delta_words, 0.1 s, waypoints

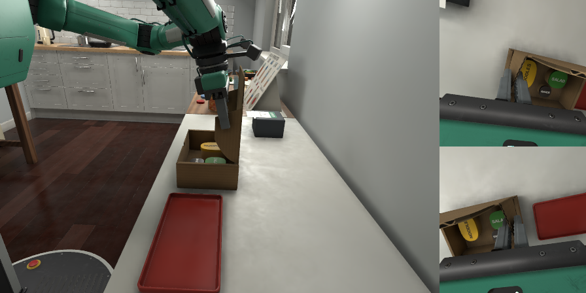R 20 201 586, 24 97 2, -7 4 -100, 6. L 22 199 808, 23 97 -2, 4 -3 -100, 7. Base. Camera 383, 2 41 91, 100 -4 0

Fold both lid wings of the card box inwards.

R down 1 away 10 tipnear 1 cw 2 tipleft 1 open 2 L right 1 down 1 near 8 tipaway 2 ccw 3 tipleft 1 open 1 B500499500
